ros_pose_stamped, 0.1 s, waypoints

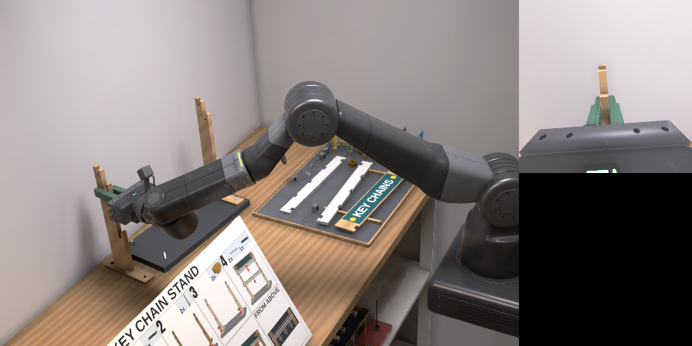R 874 310 222, 100 -9 0, -9 -100 0, 12. Base. Camera -242 1352 1107, 47 -72 -51, -86 -51 -8
pose: {position: {x: 0.8736, y: 0.3101, z: 0.2224}, orientation: {x: 0.705, y: -0.031, z: 0.707, w: 0.033}}
gripper: {position: 0.0116}
base: {forward: 0.0000, left: 0.0000, turn_left: 0.000}

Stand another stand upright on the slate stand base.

pose: {position: {x: 0.8733, y: 0.3088, z: 0.2506}, orientation: {x: 0.705, y: -0.030, z: 0.708, w: 0.028}}
gripper: {position: 0.0000}
base: {forward: 0.0000, left: -0.0001, turn_left: -0.001}
